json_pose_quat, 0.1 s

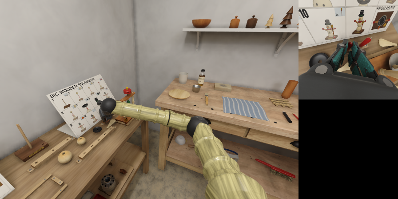R 924 -165 874, 68 4 -73, 6 -100 1, 13. Base. Head -31 28. Camera 128 -47 1413, 76 -45 -48, -51 -86 0
{"arm": {"position": [0.924, -0.165, 0.874], "rotation": [0.008, -0.929, -0.032, -0.368], "gripper": 0.013}, "base": [0.000, 0.000, 0.000], "head": [-0.537, 0.496]}

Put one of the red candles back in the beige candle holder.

{"arm": {"gripper": 0.028}, "head": [-0.535, 0.497]}
